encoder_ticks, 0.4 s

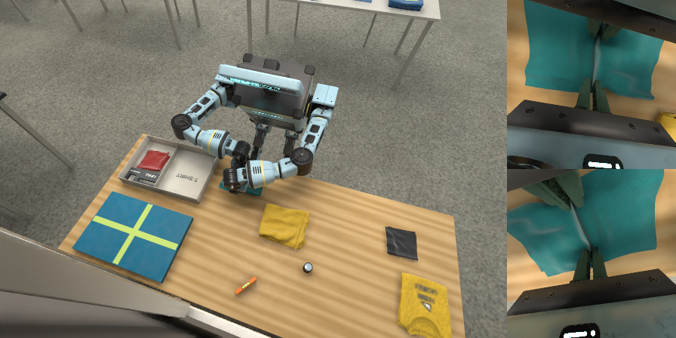R joints 123 23 -95 113 87 -85 90, 429 -44 15, 2 1 -100, 0 -100 -1, 7. L joints 123 1 -96 65 106 -92 -115, 515 -37 16, -26 0 -96, 0 100 1, 7. Torso joints 314. Base. Camera 1046 248 1136, -50 -19 -84, -33 94 -2
3452,2305,970,3335,3041,1078,3077,7,3447,2054,959,2791,3254,1006,734,7,314,0,0,2048

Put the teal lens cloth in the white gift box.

3494,2307,990,3338,3091,1060,3075,1,3486,2056,964,2794,3287,984,739,1,313,0,0,2048
